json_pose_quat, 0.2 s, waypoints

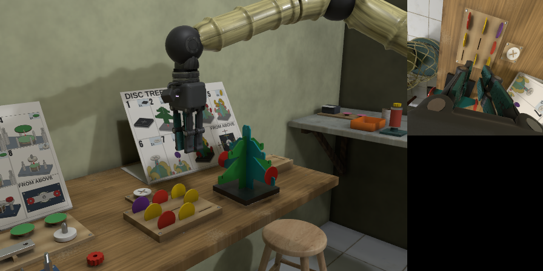R 683 271 175, -2 0 -100, 99 -13 -2, 22. Camera 102 863 411, 65 -72 -25, -75 -67 -2
{"arm": {"position": [0.683, 0.271, 0.175], "rotation": [0.006, -0.751, -0.660, 0.009], "gripper": 0.022}}

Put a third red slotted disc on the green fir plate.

{"arm": {"position": [0.721, 0.309, 0.146], "rotation": [0.003, -0.745, -0.667, 0.000], "gripper": 0.021}}
